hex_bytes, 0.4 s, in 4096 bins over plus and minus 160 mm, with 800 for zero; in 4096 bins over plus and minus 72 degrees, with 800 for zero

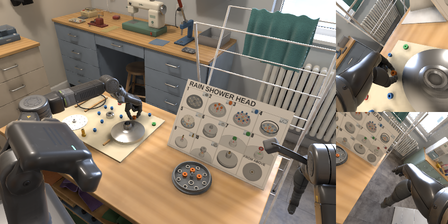R 329 493 373, 0 100 0, 55 0 84, 96, tips 15 -12 123, 21 106 124, 4 106 125, -13 107 122, -28 104 102. L -140 722 961, -1 100 0, -88 -1 -47, 7, tips 15 -30 124, 16 -60 125, 6 -43 72, -10 -41 64, -21 -40 58. Base. Camera 748, 2 58 81, 100 -3 0

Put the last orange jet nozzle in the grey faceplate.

80080080080080080000080080080080080080080080080080080080080080080093A7DE608809805876FFF8008008008008008008007FE7F08008077EE7FF7F87F3800800800
